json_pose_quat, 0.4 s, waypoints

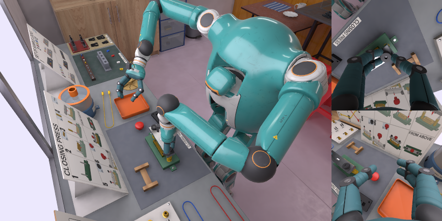R 469 -223 163, 66 47 -59, 56 -83 -2, 45, tips 0 -31 145, 12 30 146, -12 30 147. L 427 73 100, -1 1 -100, 65 76 0, 16, tips 0 17 145, 12 -16 146, -12 -16 147. Base. Camera 672 495 809, -34 -61 -71, -87 49 -1
{"right": {"position": [0.469, -0.223, 0.163], "rotation": [0.141, -0.852, -0.259, -0.433], "gripper": 0.045, "thumb": [0.000, -0.031, 0.145], "index": [0.012, 0.030, 0.146], "middle": [-0.012, 0.030, 0.147]}, "left": {"position": [0.427, 0.073, 0.100], "rotation": [0.005, -0.346, -0.938, -0.001], "gripper": 0.016, "thumb": [0.000, 0.017, 0.145], "index": [0.012, -0.016, 0.146], "middle": [-0.012, -0.016, 0.147]}, "base": [0.000, 0.000, 0.000]}

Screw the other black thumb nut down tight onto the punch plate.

{"right": {"thumb": [0.000, -0.031, 0.146], "index": [0.012, 0.030, 0.147], "middle": [-0.012, 0.031, 0.146]}, "left": {"position": [0.427, 0.072, 0.100], "rotation": [0.007, -0.701, -0.714, 0.001], "gripper": 0.001, "thumb": [0.000, 0.004, 0.140], "index": [0.012, -0.005, 0.142], "middle": [-0.012, -0.005, 0.143]}}
